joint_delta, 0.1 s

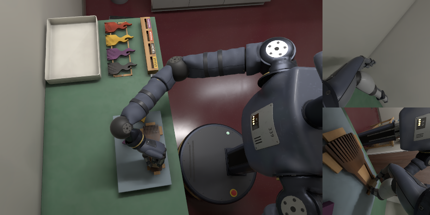R joints 65 6 -67 70 111 -98 -136, 444 92 55, -7 59 -80, -99 -12 0, 10, tips 15 29 124, 15 64 125, 7 45 63, -10 42 56, -22 42 51. L joints 28 31 9 143 7 -92 102, 509 341 348, 93 -30 -19, -32 -94 -8, 96, tips 15 12 123, 21 -106 124, 4 -106 125, -13 -107 122, -28 -104 102. Torso joints 635. Base. Camera 477 187 906, -6 -35 -93, -100 -1 7

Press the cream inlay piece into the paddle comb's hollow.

R499500499500499501499490t500502500i501498499m500500500r500500500l501500500 B500500500
